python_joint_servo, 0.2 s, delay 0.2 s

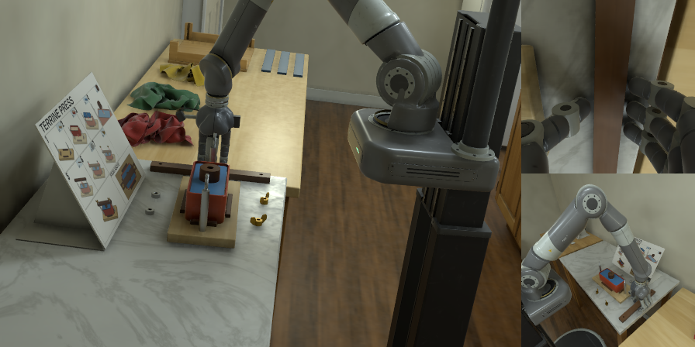R joints 32 43 -2 111 -5 29 50, 475 -275 864, 0 0 -100, -6 -100 0, 41, tips 0 -33 176, 30 31 178, 0 32 178, -30 31 178. Torso joints 840. Base. Camera 499 1676 1654, -7 -92 -38, -99 4 11
arm.servo_j([0.561, 0.757, -0.029, 1.944, -0.086, 0.510, 0.876])
arm.gripper.move(0.041)
arm.move_thumb(0.000, -0.033, 0.176)
arm.move_index(0.030, 0.031, 0.178)
arm.move_middle(0.000, 0.032, 0.178)
arm.move_ring(-0.030, 0.031, 0.178)
torso.move(0.840)
base.move(0.000, 0.000, 0.000)

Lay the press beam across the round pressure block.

arm.servo_j([0.562, 0.757, -0.029, 1.947, -0.084, 0.504, 0.876])
arm.gripper.move(0.017)
arm.move_thumb(0.000, -0.024, 0.176)
arm.move_index(0.030, 0.023, 0.178)
arm.move_middle(0.000, 0.024, 0.178)
arm.move_ring(-0.030, 0.023, 0.178)
